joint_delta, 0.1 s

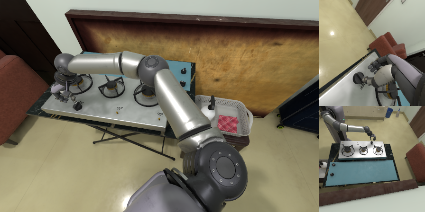R joints 101 19 75 65 -71 -49 -7, 620 39 853, -2 -1 -100, 65 76 -2, 25, tips 13 21 105, 17 58 105, 4 58 105, -10 59 102. Torso joints 631. Base. Head -40 55. Camera 107 -47 1293, 44 -37 -82, -64 -77 0

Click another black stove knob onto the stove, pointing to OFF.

R521497506491515478496501t500499500i500500500m500500500r500501500 E501500
